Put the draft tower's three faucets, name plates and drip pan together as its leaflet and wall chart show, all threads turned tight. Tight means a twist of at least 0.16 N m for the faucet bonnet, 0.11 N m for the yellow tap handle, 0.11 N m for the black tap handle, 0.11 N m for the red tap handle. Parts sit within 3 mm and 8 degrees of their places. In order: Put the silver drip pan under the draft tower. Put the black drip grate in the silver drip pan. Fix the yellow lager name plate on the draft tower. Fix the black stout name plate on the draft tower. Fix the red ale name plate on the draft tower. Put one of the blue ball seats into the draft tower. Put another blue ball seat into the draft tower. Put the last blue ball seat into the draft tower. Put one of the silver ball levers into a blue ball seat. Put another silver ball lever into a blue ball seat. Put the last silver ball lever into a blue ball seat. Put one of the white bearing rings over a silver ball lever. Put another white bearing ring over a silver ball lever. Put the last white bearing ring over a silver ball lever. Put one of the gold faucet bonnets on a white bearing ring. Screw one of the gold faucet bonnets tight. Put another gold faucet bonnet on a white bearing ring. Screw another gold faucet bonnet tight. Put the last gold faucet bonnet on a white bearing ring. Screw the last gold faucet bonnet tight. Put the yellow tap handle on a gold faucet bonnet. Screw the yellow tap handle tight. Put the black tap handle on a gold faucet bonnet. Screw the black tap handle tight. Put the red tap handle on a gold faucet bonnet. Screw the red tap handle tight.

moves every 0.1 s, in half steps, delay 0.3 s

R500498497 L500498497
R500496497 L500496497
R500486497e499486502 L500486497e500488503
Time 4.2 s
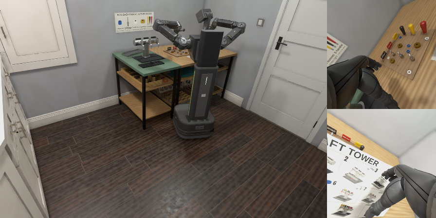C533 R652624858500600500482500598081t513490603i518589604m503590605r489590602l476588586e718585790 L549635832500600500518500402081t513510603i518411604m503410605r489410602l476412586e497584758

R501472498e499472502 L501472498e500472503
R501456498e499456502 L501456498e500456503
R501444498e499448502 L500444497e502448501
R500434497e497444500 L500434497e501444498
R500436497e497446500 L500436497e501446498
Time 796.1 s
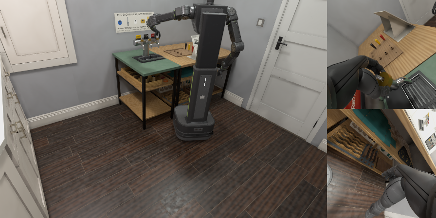C533 R682715761519598495476510597081t513490603i518589604m503590605r490590602l476588586e684611695 L494632834501600500421501439029t511482604i521439605m505440605r491464547l482465542e490572752

L503498498t500503500i500496500m500497500
L503498498i500498500m500497500
L503498498501498502500
L502498499500464503500t501501500m500500499r500501503l500500502e484482472
L499500498498418501500l501502503
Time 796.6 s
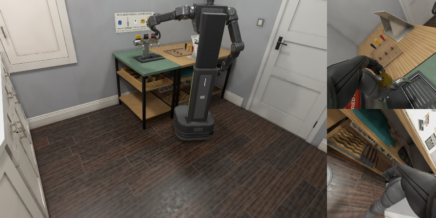C533 R682715761519598495476510597081t513490603i518589604m503590605r489590602l476588586e684611695 L495632834501600500421501439038t511485604i521435606m505436606r491465547l482465542e490572752

L500498497498388501500i499501500m501500500r500501506l500501504
L504496495502380499500
L508494497504384499500r500500502l500500501
L507496500504388499500r500500502l500500501
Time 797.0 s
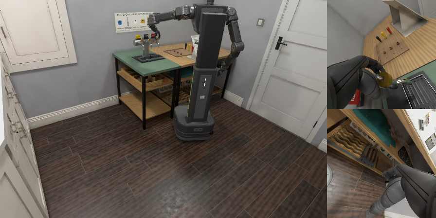C533 R682715761519598495476510597081t513490603i518589604m503590605r489590602l476588586e684611695 L494633834499600499440498420038t512486604i521435606m505435605r492466550l482466545e488569748

L506496501504388499500l500500501
L501496502504378499500
L500494503504370502500m499501500r500500501l500500501
L500494503505396504500m500501500
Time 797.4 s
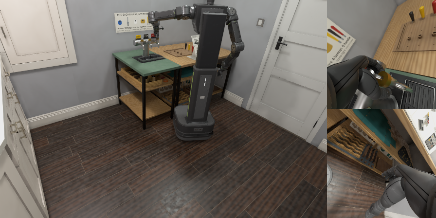C533 R682715761519598495476510597081t513490603i518589604m503590605r489590602l476588586e684611695 L495633833500600498512498401039t512486604i520435606m506435605r492466554l481466547e484565741

Ll501501502
L502496499501476502500
hold
hold
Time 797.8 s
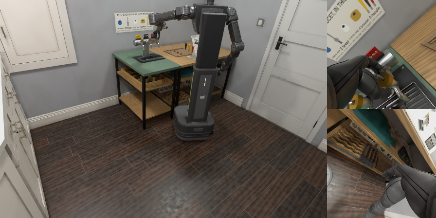C533 R682715761519598495476510597081t513490603i518589604m503590605r489590602l476588586e684611695 L494632834500600500564500423038t512486604i520436606m505435605r492466555l481466548e486569744

hold
hold
Lt501499501i500502500m500502500
Lt501496501i500505500m500505500
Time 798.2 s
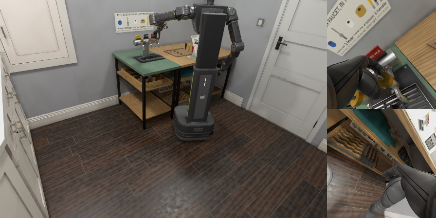C533 R682715761519598495476510597081t513490603i518589604m503590605r489590602l476588586e684611695 L494632833500600500568500427038t512486604i520436606m506435605r492466555l482467549e487570746

Lt501495500i500506500m500505500
Lt500494500i500506500m500505500
Lt500497499i500502499m500502499
Lt501487497i499507498m499506498r500500499l500500499
Lt502477493i499512497m499510496r500500497l500500498
Lt502473491i498514496m499512495
L502498499i498514496l501500498
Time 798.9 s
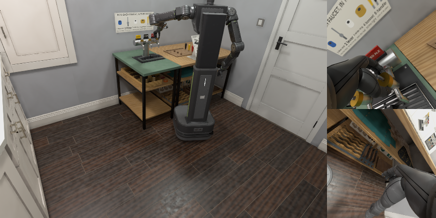C533 R682715761519598495476510597081t513490603i518589604m503590605r489590602l476588586e684611695 L494632834500600500568500427031t513483605i520439606m506440605r492466555l482467549e487570746

Lt502474491i498515496m500512496r500500498l501499498
L502498499500502500500r500500498
L502498499500536500500r500500498l500500498
L502500499500582500500
L503500498500614500500r500500498l500500498
